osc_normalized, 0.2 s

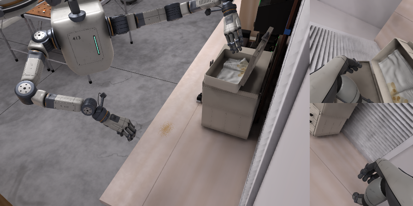R 453 69 298, 8 12 -99, 47 87 14, 36, tips 15 21 125, 21 72 125, 4 72 125, -13 73 122, -28 75 109. L 329 666 546, 30 36 -88, -79 61 -2, 89, tips 15 5 125, 21 -99 126, 4 -99 125, -13 -100 122, -28 -99 105. Camera 1235 44 1207, -71 16 -69, 30 95 -9

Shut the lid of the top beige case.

[0.000, 0.000, 0.000, 0.000, 0.000, 0.000, 0.26, 0.000, 0.000, 0.000, 0.000, 0.000, 0.000, 0.000, 0.000, 0.000, 0.000, 0.000, 0.000, 0.000, 0.000, 0.000, 0.047, -0.009, 0.023, -0.044, -0.108, 0.110, -0.82, -0.004, -0.009, 0.001, 0.000, 0.008, 0.002, 0.000, 0.008, 0.000, 0.000, 0.006, 0.000, -0.001, 0.008, -0.002]
